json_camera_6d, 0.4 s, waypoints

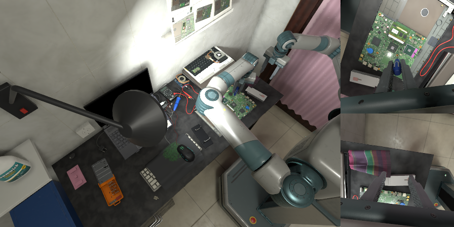R 595 -245 1212, 5 47 88, 64 66 -39, 60. L 402 -136 1200, 5 47 88, -96 -22 17, 19. Base. Camera 1131, -5 -47 -88
{"right": {"position": [0.595, -0.245, 1.212], "rotation": [0.767, -0.584, 0.265, 0.639, 0.661, -0.393], "gripper": 0.060}, "left": {"position": [0.402, -0.136, 1.200], "rotation": [-0.268, 0.854, -0.447, -0.962, -0.215, 0.165], "gripper": 0.019}, "base": [0.000, 0.000, 0.000]}

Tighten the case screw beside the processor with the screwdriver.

{"right": {"position": [0.595, -0.245, 1.211], "rotation": [0.767, -0.584, 0.265, 0.639, 0.662, -0.393], "gripper": 0.060}, "left": {"position": [0.403, -0.138, 1.198], "rotation": [0.525, 0.733, -0.432, -0.849, 0.482, -0.214], "gripper": 0.000}, "base": [0.000, 0.000, 0.000]}
